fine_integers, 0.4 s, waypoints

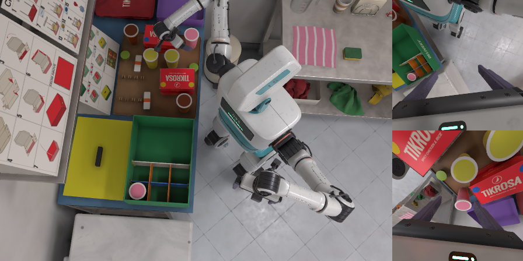R 32 -532 185, -46 -3 -89, 8 -100 -1, 100. L 298 273 494, 0 0 -100, -50 87 0, 128. Base. Camera 594 260 1836, -19 -22 -96, -80 60 3
3163,-53183,18459,30349,1310,-7495,10017,29804,27299,49442,-8145,30341,-9,12800,0,0,0

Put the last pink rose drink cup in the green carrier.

-2504,-57000,16920,29955,1230,-8571,10017,29806,27281,49442,-8147,30340,-7,12800,-1,-2,-1
